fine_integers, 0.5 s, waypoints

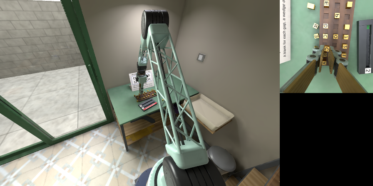R 846 -253 77, 1 0 -100, -99 12 -1, 13. Base. Camera 56 171 804, 68 -35 -64, -46 -89 0
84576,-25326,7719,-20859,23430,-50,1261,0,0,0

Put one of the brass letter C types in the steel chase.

79646,-24087,8442,-11258,29295,46,0,-7,3,2
